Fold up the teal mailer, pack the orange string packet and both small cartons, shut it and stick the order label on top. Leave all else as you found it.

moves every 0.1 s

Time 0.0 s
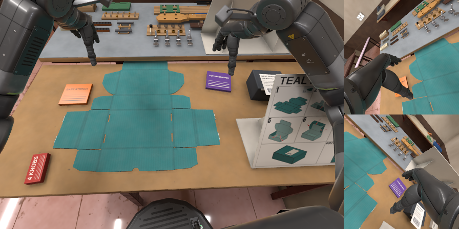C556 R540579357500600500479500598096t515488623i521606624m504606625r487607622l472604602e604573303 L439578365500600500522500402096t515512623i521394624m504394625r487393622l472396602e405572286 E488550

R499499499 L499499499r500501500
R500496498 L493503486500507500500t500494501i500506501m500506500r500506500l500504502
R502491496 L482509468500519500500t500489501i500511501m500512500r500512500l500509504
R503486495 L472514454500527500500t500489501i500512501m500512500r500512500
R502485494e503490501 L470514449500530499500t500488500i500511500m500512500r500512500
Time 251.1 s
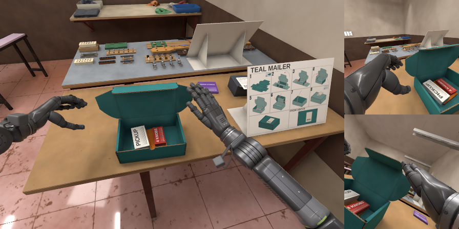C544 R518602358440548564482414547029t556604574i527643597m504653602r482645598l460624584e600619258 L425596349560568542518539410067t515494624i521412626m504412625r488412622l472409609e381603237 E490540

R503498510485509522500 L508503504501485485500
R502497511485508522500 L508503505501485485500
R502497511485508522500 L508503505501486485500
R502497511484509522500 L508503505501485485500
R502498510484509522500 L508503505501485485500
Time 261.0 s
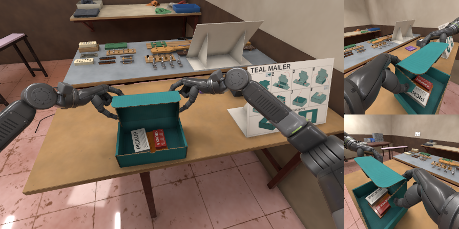C544 R504597366440578482443473577052t514513624i524580625m507580625r490540566l479539560e595587302 L453597358562578503471526408052t514487624i523420625m506420625r490459566l479461559e384583267 E490540

R503508482517499504500t501502500 L503507481518500502500
R502505488511500502500 L502504488511500501500
R501502495504500501500 Lt502499500
hold
hold
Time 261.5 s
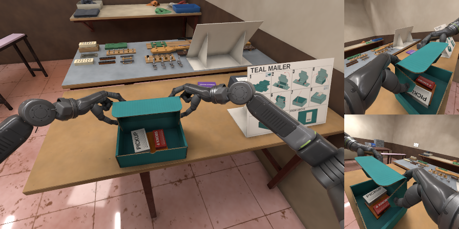C544 R504599363438578492443462573052t515513624i524581625m507580625r490540566l479539560e600590295 L454599354561578513470538412052t515486624i524419625m506420625r490459566l479461559e380587260 E490540

Rt501501500 Lt502499500
R499500498i500498500 L501500498501500500500i500502500
R500503493506500501500 L502504493507500501500
R501508486513500502500 L502508486513500502500t502500501
R502511482516500503500 L502510482516500503500
R502511483517500503500 L502511482517500503500
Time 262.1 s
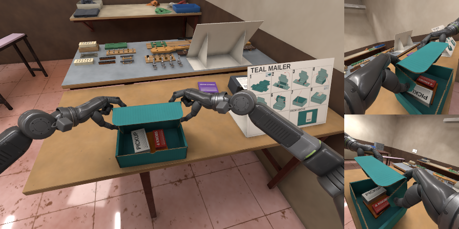C544 R505601359436577503444451567052t515513624i524581625m507580625r490540566l479539560e604594290 L454601350559577524469549419052t516487625i524419625m506420625r490459566l479461559e378589254 E490540

R502511484517500503500 L502512484517500502500
R501512486517500503500 L503513486517500502500t501499500e496509480
R501513487517500503500 L502513487517500503500i501502500
R501514487517500503500 L503514487517500503500
R501515488516500503500 L503515489516500502500t500500499
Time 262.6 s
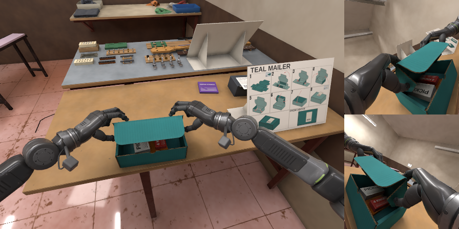C544 R505607353433569526447430549052t515513624i524580625m507580625r490540566l479539560e608600279 L455608345555569547466570437052t516487625i524419625m506420625r490459566l479461559e376594243 E490540

R500514490516500503500 L503514491515500502500i500502500
R500510494511500502500 L502510494511500502500
R500504497 L501504497i499502500
Rt502501500 L500500499
hold
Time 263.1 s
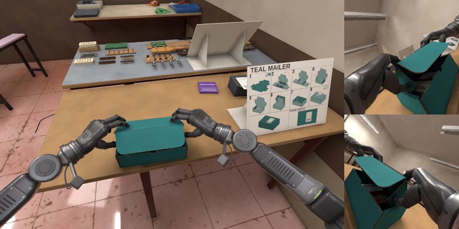C544 R506611351431563536449422537052t515513624i524580625m507580625r490540566l479539560e605609271 L455612343553563557464578448053t515488624i524420626m506420625r490459566l479461559e382605237 E490540

Lt501498500
R505499501
R519497504498500500500
R534494507495500499500e515488494
R543489507492500498500e523478495 Lt501498501i500503499
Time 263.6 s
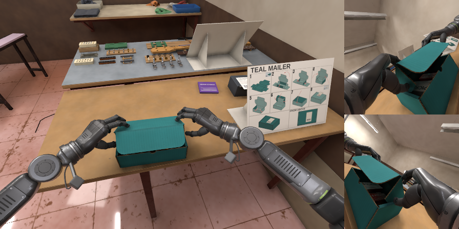C544 R513611352431564534449424540051t516514624i524580625m507580625r490540566l479539560e608607269 L456612342554563557464578448052t515487624i524419626m506420625r490459566l479461559e382605237 E490540

R540483497490499498500t499500500e529469495
R522476476489498497500i500501500
R504472460489498496500
R490474458491499495500 Li500503500
R484478464494500495500
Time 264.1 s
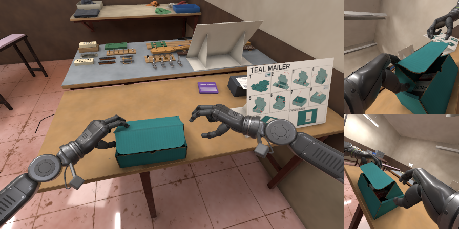C544 R522600340435573520443436551051t515514624i524580625m507580625r490540566l479539560e624585267 L455612343553563557464578448052t515486625i524419625m506420625r490459566l479461559e382605237 E490540

R480483473497501496500 L500500500t501499500
R478490483499503497500e495504508
R476495490501504497500e485530508
R477496494502505497500e478541508
R477496495503505496500e474541510 Lt501499499
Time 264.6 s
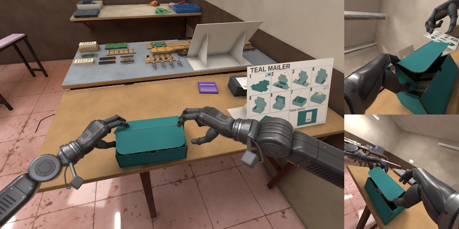C544 R511595331441578522442440555051t515514624i524580625m507580625r490540566l479539560e621588271 L455612343553563557464578448052t515486625i524419625m506420625r490459566l479461559e382605237 E490540

R466498496505506495500 Li500504500
R453499498508509494500
R446499500509511493500 Lt501499500i500504501
R447498499509511493500
R465498499507507495500
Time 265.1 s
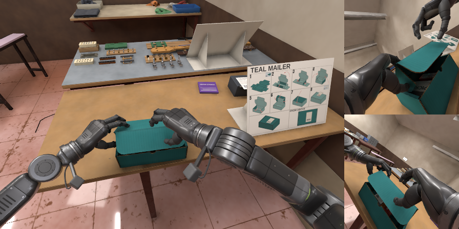C544 R489595331454579540444439556051t515514624i524580625m507580625r490540566l479539560e590613283 L456612343554563557464578448052t515487624i524419626m506420625r490459566l479461559e382605237 E490540

R486499499
hold
Li499504499
hold
Li500504499
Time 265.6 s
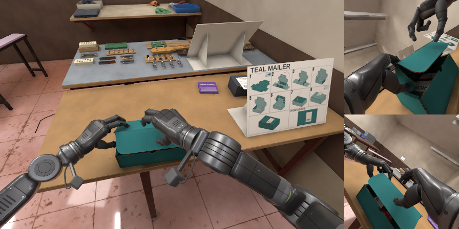C544 R486595331457579544444439556051t515514624i524580625m507580625r490540566l479539560e585615284 L456612343554563557464578448052t515487624i523419626m506420625r490459566l479461559e382605237 E490540

R500500500
R500507504
R500516508
R500520511
R500519512 Lt502498501
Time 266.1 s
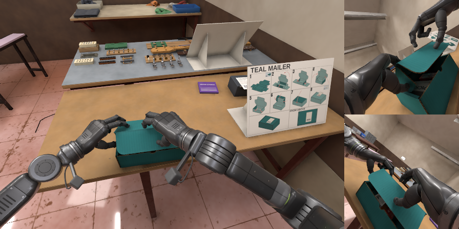C544 R485601334457579543444439556051t516514624i524580625m507580625r490540566l479539560e586616281 L456612343553563557464578448052t515487624i524420625m506420625r490459566l479461559e382605237 E490540

R499516513499500499500
R498513514t499499500
R497510516498500497500
R497510516496500496500 L499499500i499502500
R497509511493500493500 L486497498498500499500
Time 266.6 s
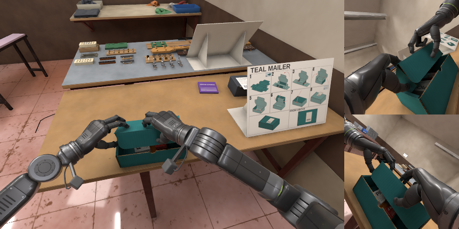C544 R484607341460582540442443558052t516513624i524580625m507580625r490540566l479539560e585615284 L455612343553563557464578448052t515488625i524421625m506420625r490459566l479461559e383605237 E490540

R498510504491500491500t498500500 L470495496496499499500t501497499
R498511498491500490500 L456492496494499499500i500499500
R499512496491500491500 L453491496493500499500t499500499i501498500
R500509497494500494500t497502500i500498500 L468493498495500499500t499502500i501497500
R500505499t499505500m499499500 L487497499
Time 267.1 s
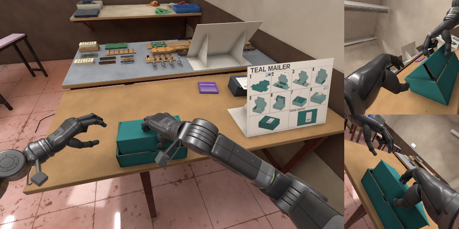C544 R484613340472592528435461565056t516510624i523582625m507580625r490540566l479539560e581612291 L437609340555566551466573441051t516486624i524420625m506420625r490459566l479461559e379602230 E490540

Rt500510500i500497500m499497500r500500498l500500498 L499500500499500500500i500499500
Rt500510499r500500497
Rl500500497 L501499501
Ri500496500r500500497
R500501500499500499500t499506500l500501498 L500499498498499502500
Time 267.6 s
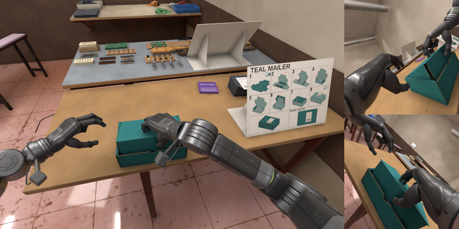C544 R484613340472592528435461565052t516513624i523581625m506579625r490540562l479539557e580612290 L437609340554567551466573440052t516487624i524420625m506420625r490459566l479461559e378602230 E490540

R501503498495500495500r500501498l500501498 L495497492493497506500
R501505496491500491500t499504500i500497500r500501498l500501498 L490495485488494510500
R502505495490500490500t498502500i500498500m500499500 L487494481485493511500
R502505495490500490500i500499500 L487495481485493510500e480449494
R503504494490499490500t499502500i500497500m501498500r499500500l500500501 L488495481485492511500
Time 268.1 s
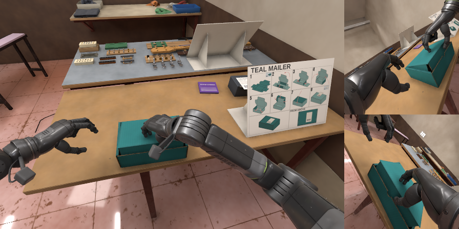C544 R485615338486598514431481570049t515516625i523582625m506579625r491541560l479540554e577609296 L430608332537585538463551423052t516487624i524420625m506420625r490459566l479461559e366577228 E490540

R503504495489499489500t500500499i500498500m501500500r499500502 L487494480483491513500
R503504496488500488500t500497500m500502500r500498504l501498503 L485494478482491514500
R503503498488500488500t500497500l501498503 L483494478481490514500
R503503498488500488500r500499503l501499503 L484495478481490514500
R503505499491500491500l500500502 L485494478481491514500
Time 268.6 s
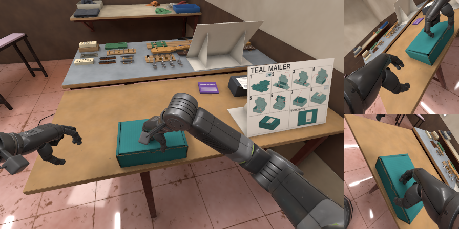C544 R486618336507600493430509571052t515514624i524581625m506581625r490539565l479539558e569603303 L421606320510599513469515406052t516487624i524420625m506420625r490459566l479461559e364569226 E490540

R503507499495500494500r500501501 L486495479483492514500
Ri500498500r500501501 L492496487489495509500
R502501499499500499500 L498498495
Ri500498500
hold
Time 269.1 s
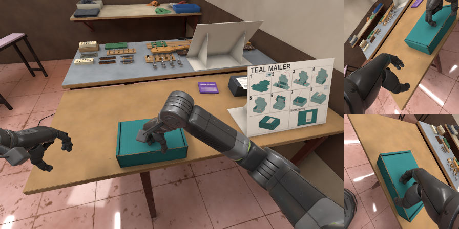C544 R487619335510599490430514570051t515514624i524579625m506581625r490540566l479539559e567602304 L417605315500600500474500403052t516487624i524420625m506420625r490459566l479461559e364568230 E490540

Rm500499500
hold
L502499499
Rm501500500 L503499499
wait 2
R501496499i501500500 L501499500501501500500t499499500
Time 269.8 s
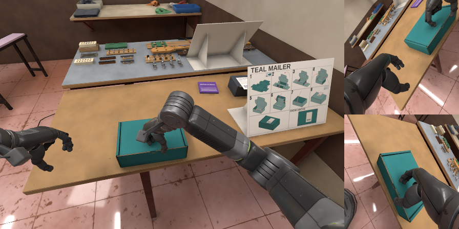C544 R487619335510599490430514570051t515514624i524579625m507580625r490540566l479539559e567602304 L418605315500600500474500403052t515487624i524420625m506420625r490459566l479461559e364569230 E490540

R501479500m499500500 L498499504505504498500t499495500i500505500m500505500
R504460500501501501500i500501500e496481514 L494499507509508496500t500495500
R518456498502505502500e509482510 L491499509511510495500t500495500i500505500m500505500
R537465496503510502500e526487502 L491499509512510494500t500496500i500505500m500505500
R552475495505515503500e546487495 L492499510513510494500t500496500i500505500m500504500
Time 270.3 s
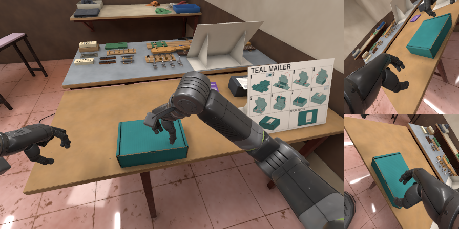C544 R497603335507600493437510577051t515514624i524580625m506580625r490540566l479539559e571596307 L414606320509598516461518410038t515480624i524427625m506427625r490459566l479461559e364566223 E490540

R558483494505517504500e554489488 L493499509513510494500t500499500i500501500m500501500
R560486494505517504500e555491481 L492500510513510495500t500495499i500502499m500502499r500500499l500500499
R556487494505516504500e554485478 L491500509512509495500t500499500i500501500m500501500r500501500l500501500
R536491496503511502500e538485485 L493500506508506497500t500498500
Lt500495499i500503500m500503500r500500498l500500499
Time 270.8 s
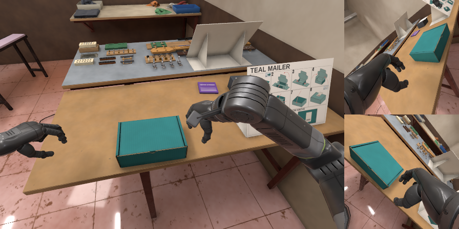C544 R520597333500600500458500591051t515513624i524580625m506580625r490540566l479539559e597589299 L410606325519593532451537421032t515477624i524429625m506429625r490460566l478461559e362564219 E490540

R501500500 Lt500500501i500500501m500500501r500499500l500500501
Lt500501500i500499500m500499500
hold
Lt500501500r500500501
hold
R502500500
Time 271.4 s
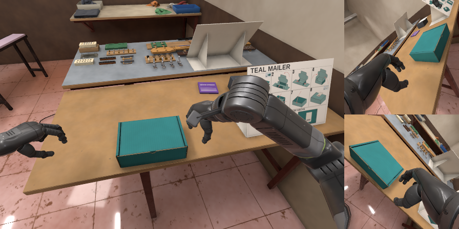C544 R520597333500600500458500591051t515513624i524580625m506580625r490540566l479539559e597589299 L410606325519593532451537421033t515477624i524429625m506429625r490460566l478461560e363564219 E490540

hold
hold
hold
R501497500 L501496500
R501490499501500500500e499494499 L501489500e501496499
R501481499e498486497 L501481500e502491498
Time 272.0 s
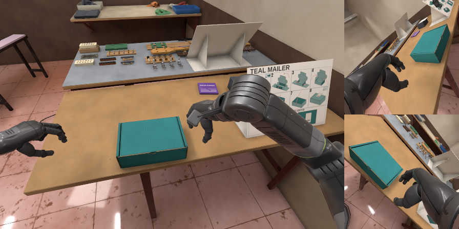C544 R521596333500600500458500591051t515513624i524580625m506580625r490540566l479539559e597589299 L410605325519593532451537421033t515477624i524429625m506429625r490460566l478461560e363564219 E490540

R500474499e497480496 L501474499e502488498
R501471499e496477497 L501471499e503487498
R501473500e497478497 L501473499e502486499
R501477500e498479496 L501477500e502486499
R501479500e499480496 L501479500e502486499
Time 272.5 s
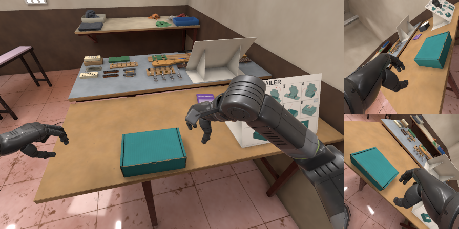C542 R520596338500600500458500591051t515513624i524580625m506580625r490540566l479539559e595592303 L410605330520593532451537421033t515477624i524429625m506429625r490460566l478461560e363571223 E490540

R501479500e499480496 L501479500e503487499
R501481500e499482496 L500481500e503488499
R500487500e499486494 L501486500e503491500
Re499494496 Le503498500
L501499500
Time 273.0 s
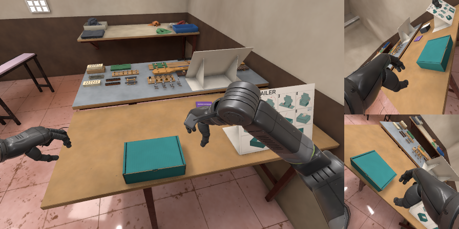C541 R519599340500600500458500591051t515513624i524580625m506580625r490540566l479539559e594593303 L409608332519593532451537421033t515477624i524429625m506429625r490460566l478461560e364576225 E490540

hold
hold
hold
hold
B502498499
B505493496
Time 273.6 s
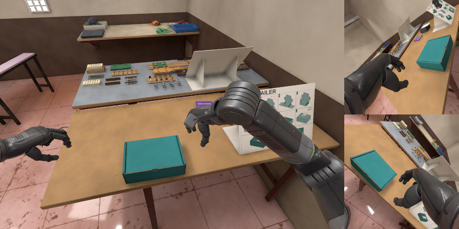C541 R519599340500600500458500591051t515513624i524580625m506580625r490540566l479539559e594593303 L409608332519593532451537421033t515477624i524429625m506429625r490460566l478461560e365576225 E490540

B511485492
B516478488
R505501504499500501500 B522470484
B527464481
B531458478
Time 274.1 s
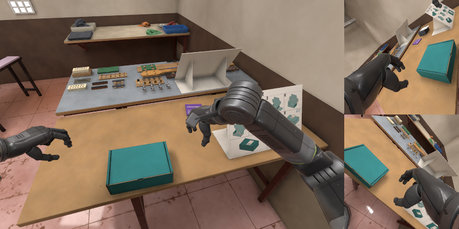C541 R520599341500600500458500591051t515513624i524580625m506580625r490540566l479539559e595594303 L410607332519593532451537421033t515477624i524429625m506429625r490460566l478461560e365576226 E490540

B534453475
B536449473
B538446471
R501499499 B540443469
B542441468
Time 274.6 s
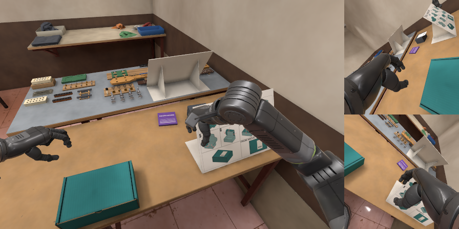C541 R520599340500600500458500591051t515513624i524580625m506580625r490540566l479539559e595593303 L410608332520593532451537421033t515477624i524429625m506429625r490460566l478461560e365576225 E490540

B542441469
B542442469
B540444470
B538446471
B535450474
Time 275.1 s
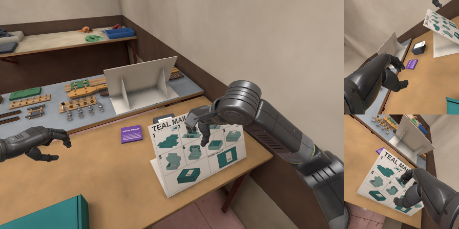C541 R519599340500600500458500591051t515513624i524580625m506580625r490540566l479539559e594593302 L409608331519593531451537421033t515477624i524429625m506429625r490460566l478461560e364576224 E490540

B533455476
B529460479
B525466482
B520473485
B515481489
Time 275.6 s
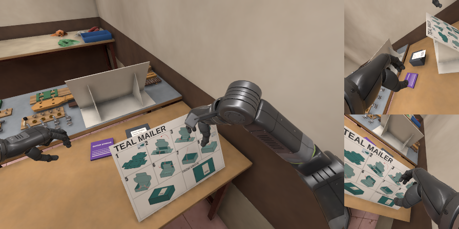C541 R519599340500600500458500591051t515513624i524580625m506580625r490540566l479539559e593593301 L409608331519593531451537421033t515477624i524429625m506429625r490460566l478461560e363576223 E490540

B509488493
hold
hold
hold
hold
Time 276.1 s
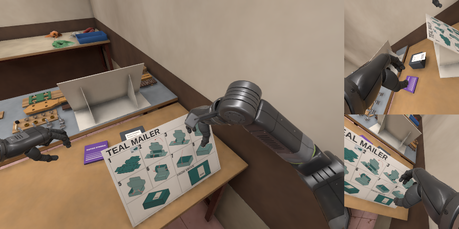C541 R519599340500600500458500591051t515513624i524580625m506580625r490540566l479539559e594593303 L409608332519593532451537421033t515477624i524429625m506429625r490460566l478461560e365576225 E490540

hold
hold
hold
hold
hold
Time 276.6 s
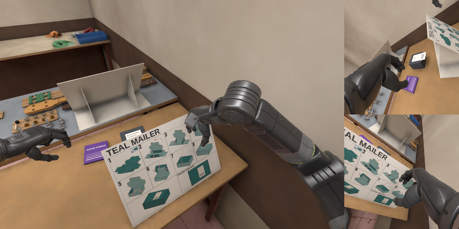C541 R519599340500600500458500591051t515513624i524580625m506580625r490540566l479539559e594593302 L409608332519593532451537421033t515477624i524429625m506429625r490460566l478461560e364576225 E490540

L515510509505504495500
L529522519510508490500
L536529525513510488500
L535528526513510488500
L536528525513510488500
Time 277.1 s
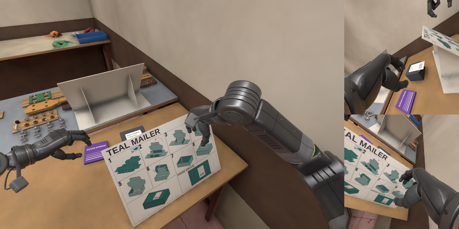C541 R519599340500600500458500591051t515513624i524580625m506580625r490540566l479539559e594593302 L422618341538583542449556435033t515477624i524429625m506429625r490460566l478461560e373596232 E490540

L536528525514510488500
L535528525514510489500
L536529525514510489500
L536528526513510489500
L534527524513510489500
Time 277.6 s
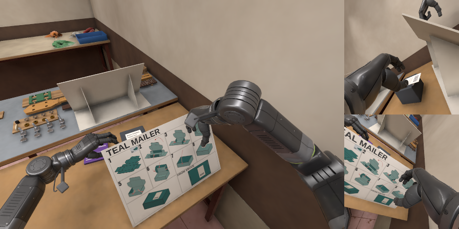C541 R519599340500600500458500591051t515513624i524580625m506580625r490540566l479539559e594593302 L441632355562561550454579460033t515477624i524429625m506429625r490460566l478461560e400620248 E490540

L522517515508506493500
L509506505
hold
hold
L499500498500500500500
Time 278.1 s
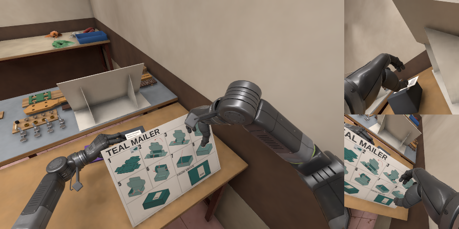C541 R519599340500600500458500591051t515513624i524580625m506580625r490540566l479539559e593593302 L447636359568553550457585468033t515477624i524429625m506429625r490460566l478461560e409622254 E490540

hold
L500499500
L501510501
L502529502
L507535505
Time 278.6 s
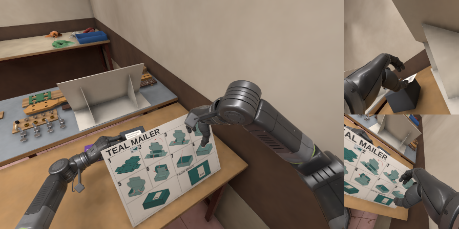C541 R519599340500600500458500591051t515513624i524580625m506580625r490540566l479539559e593593302 L447642360568553550457585468033t515477624i524429625m506429625r490460566l478461560e411622256 E490540

L514523510
L519510513
L521503514e511495517
L516501510
L508499505
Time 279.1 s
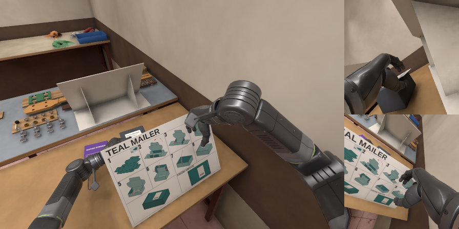C541 R519599340500600500458500591051t515513624i524580625m506580625r490540566l479539559e593593302 L456649366569553550457585469033t515477624i524429625m506429625r490460566l478461560e418621265 E490540

hold
hold
hold
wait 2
L498499499
hold
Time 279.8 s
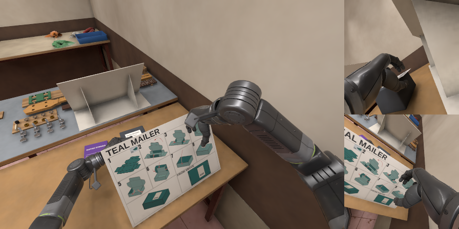C541 R519599340500600500458500591051t515513624i524580625m506580625r490540566l479539559e593593302 L456649366568553550457585468033t515477624i524429625m506429625r490460566l478461560e418621265 E490540

L498498499501500500500
hold
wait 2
Lt500495500i500504500m500505500
hold
Lt500495500i500504500m500505500
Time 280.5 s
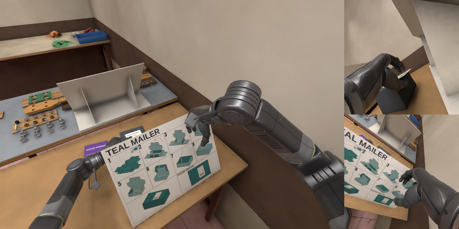C541 R519599340500600500458500591051t515513624i524580625m506580625r490540566l479539559e593593302 L456649366568553550457585469026t515474624i524432625m506432625r490460566l478461560e418620265 E490540

Lt500495500i500504500m500505500
Lt500496500i500504500m500505500
Lt500496500i500504500m500505500
Lt500496500i500504500m500505500
Lt500496500i500504500m500505500
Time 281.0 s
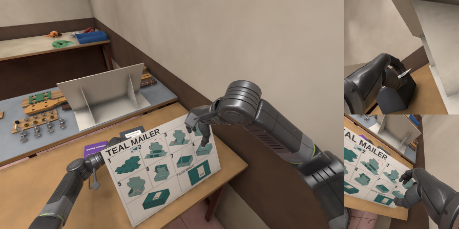C541 R519599340500600500458500591051t515513624i524580625m506580625r490540566l479539559e593593302 L456649366568553550457585469013t515467624i524438625m506440625r490460566l478461560e418620265 E490540

Lt500496500i500505500m500505500
Lt500495500i500505500m500505500
Lt500495500i500505500m500505500
Lt500495500i500505500m500500499
Lt500495500i500505500m500499500
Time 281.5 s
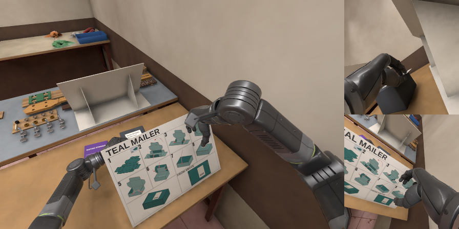C541 R519599340500600500458500591051t515513624i524580625m506580625r490540566l479539559e593593302 L456648366568553551457585469001t515461625i524445626m506445626r490460566l478461560e418620265 E490540

Lt500497499i499501499m500503499l501500499
Lt501490496i498505498m500508498r500500498l501499498
Lt502483492i498508496m499511495r500500497l501500497
Lt502481491i498510496m499512494r500500497l501500497
Lt502481492m499513494r500500497
